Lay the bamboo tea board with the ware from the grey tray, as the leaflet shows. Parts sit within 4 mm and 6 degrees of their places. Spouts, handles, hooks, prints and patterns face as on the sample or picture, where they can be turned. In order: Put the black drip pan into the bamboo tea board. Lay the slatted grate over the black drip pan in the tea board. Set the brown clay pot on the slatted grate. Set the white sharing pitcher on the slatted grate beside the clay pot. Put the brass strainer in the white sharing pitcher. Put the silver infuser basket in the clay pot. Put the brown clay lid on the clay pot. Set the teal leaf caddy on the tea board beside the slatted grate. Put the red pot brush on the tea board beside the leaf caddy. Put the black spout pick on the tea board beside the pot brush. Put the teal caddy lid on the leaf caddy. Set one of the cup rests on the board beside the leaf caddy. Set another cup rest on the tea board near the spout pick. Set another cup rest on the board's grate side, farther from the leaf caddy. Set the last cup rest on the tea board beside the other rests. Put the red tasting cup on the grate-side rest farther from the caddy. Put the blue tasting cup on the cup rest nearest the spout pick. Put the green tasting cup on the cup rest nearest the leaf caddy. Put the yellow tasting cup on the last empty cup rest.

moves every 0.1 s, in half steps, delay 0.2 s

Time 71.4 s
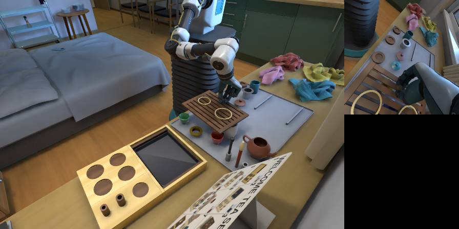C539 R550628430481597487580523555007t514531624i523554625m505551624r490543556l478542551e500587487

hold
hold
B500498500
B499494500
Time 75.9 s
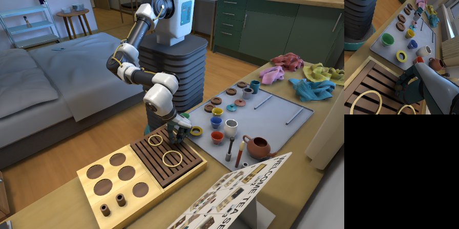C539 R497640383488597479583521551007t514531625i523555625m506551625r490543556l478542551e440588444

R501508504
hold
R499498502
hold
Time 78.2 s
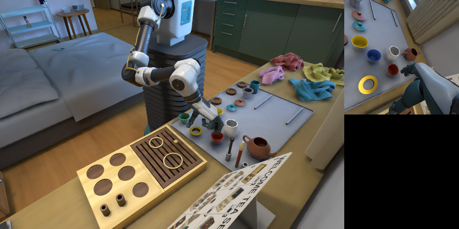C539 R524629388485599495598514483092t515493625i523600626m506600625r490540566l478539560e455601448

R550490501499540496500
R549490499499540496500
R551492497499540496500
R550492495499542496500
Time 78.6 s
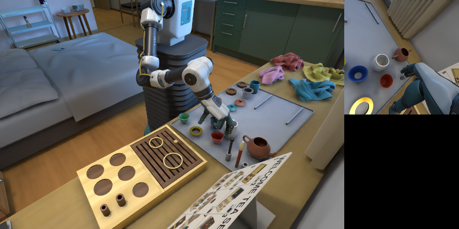C539 R534628388487599500589511455092t515493625i523600626m506600625r490540566l478539560e469608452

R550494495499542496500
R550494493497542497500
R549494491497540497500
R547494490497540497500
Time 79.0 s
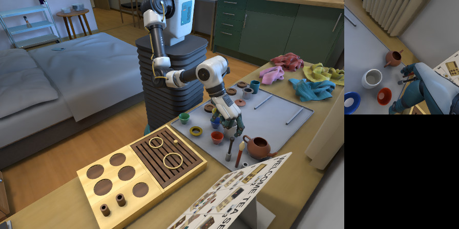C539 R544627387491600503573509432092t515493625i523600626m506600625r490540566l478539560e485611457

R547496490497540497500
R548498487497540497500
R548498485495540497500
R550500485495542497500
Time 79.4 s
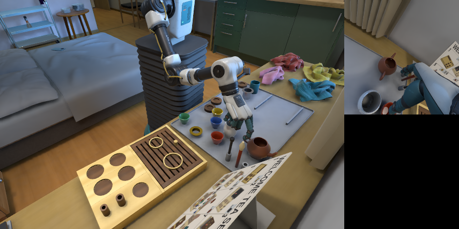C539 R554627384494600504550506414092t515493625i523600626m506600625r490540566l478539560e500610461

R549502483495542497500
R547502481495542497500
R546506480495540497500
R545512482495538497500
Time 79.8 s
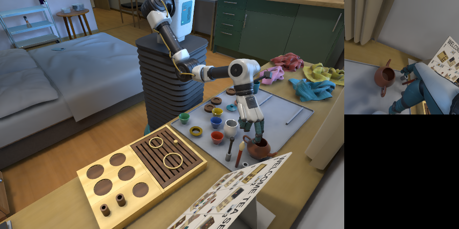C539 R565628380497600503524503403092t515493625i523600626m506600625r490540566l478539560e513604463

R536516486497530497500
R525518491498520499500
R511512495498510499500
R504504501498504501500
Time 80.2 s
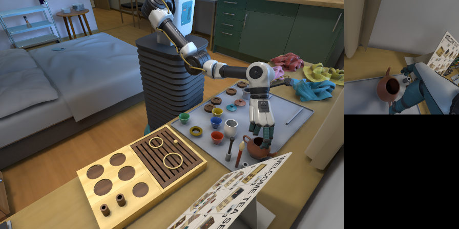C539 R574631376500600501498501400092t515493625i523600626m506600625r490540566l478539560e523595462

R499498502
hold
hold
R499502502
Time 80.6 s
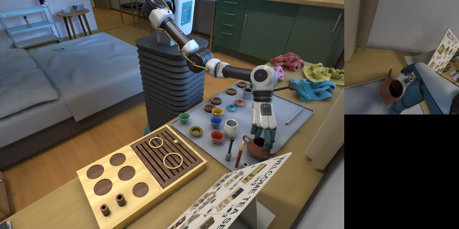C539 R575633375500600500493500400092t515493625i523600626m506600625r490540566l478539560e525593462

R499512502499500498500
R497528503
R499540502
R499542504
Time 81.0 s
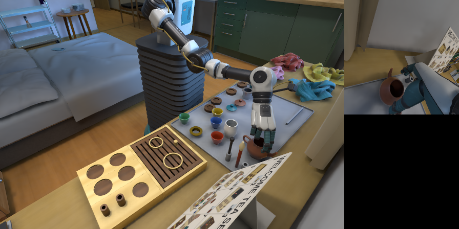C539 R575635375500600500493500400092t515493625i523600626m506600625r490540566l478539560e525593462

R501536504
R499528504
R499518502
R499508502
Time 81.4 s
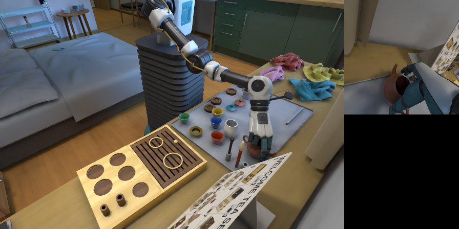C539 R575644375500600500493500400092t515493625i523600626m506600625r490540566l478539560e524594462

hold
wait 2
Rt500504500i500496500m500495500
hold
Ri500496500m500495500
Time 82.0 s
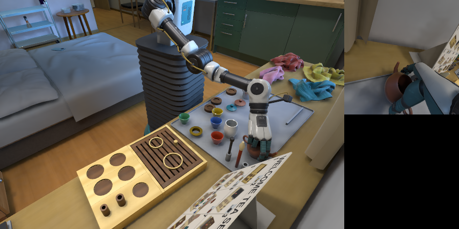C539 R575646375500600500493500400092t515493625i523600626m506600625r490540566l478539560e524594462

Rt500503500i500497500m500495500
Rt500504500i500496500m500495500
Rm500495500
Rt500499500i501500500m499500500
Rt500506501i500499500m500497500l501500499
Rt500514501i500496500m500495499r500500497l501500497
Rt501519501i499492501m500492500
